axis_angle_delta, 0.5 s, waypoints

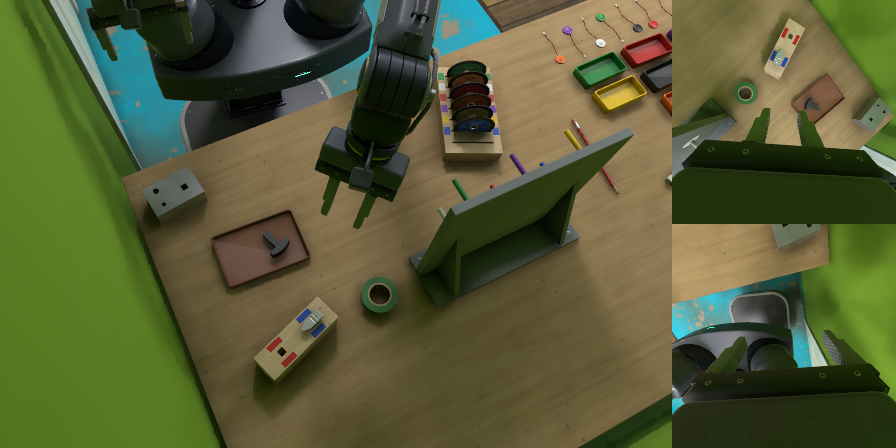R 233 -211 203, 0 0 -100, 0 -100 0, 110. L 601 -11 197, 23 -29 -93, -64 -76 8, 39. Camera 907 -165 946, -36 17 -92, 32 95 5

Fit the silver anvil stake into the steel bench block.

right position: 0.0 0.0 0.0
left position: 9.6 -6.7 -8.2; rotation: -0.27 -0.44 -0.86 25.6
